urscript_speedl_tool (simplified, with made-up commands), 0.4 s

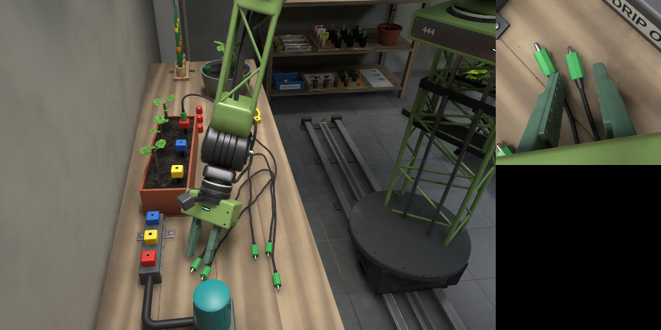R -100 637 507, -24 82 -52, -90 1 44, 32. Base. Camera 646, 0 61 79, 100 0 0

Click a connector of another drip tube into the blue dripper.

speedl(in_tool([0.023, -0.008, -0.036, 0.00, -0.01, 0.01]), a=5)
rq_move(175)
set_base([0.000, 0.000, 0.003])
